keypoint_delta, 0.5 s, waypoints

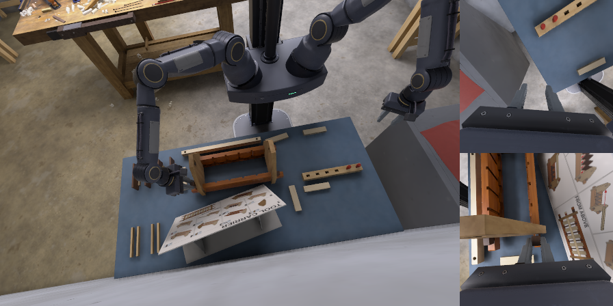R -250 831 246, 40 92 6, 15 0 -99, 16. L 536 755 458, 0 100 0, -89 0 45, 38. Base. Camera 947, -9 90 42, 99 10 0

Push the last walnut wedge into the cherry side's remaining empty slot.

R503517500502499484497499515 L500500500500500500500500500 B500500500
